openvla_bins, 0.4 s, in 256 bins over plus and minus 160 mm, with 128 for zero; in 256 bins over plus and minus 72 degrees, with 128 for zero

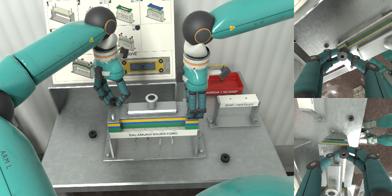R 120 30 714, 4 75 66, 11 65 -75, 16, tips 0 -17 145, 12 18 146, -12 15 146. L -93 6 759, 5 75 66, 83 34 -45, 16, tips 0 17 145, 12 -17 146, -12 -15 146. Base. Camera 692, -5 -75 -66

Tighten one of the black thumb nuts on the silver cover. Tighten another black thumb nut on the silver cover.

129 128 128 132 196 188 2 128 128 128 128 128 128 128 128 128 127 129 128 132 195 188 2 128 128 128 128 128 128 128 128 128 128 128 128
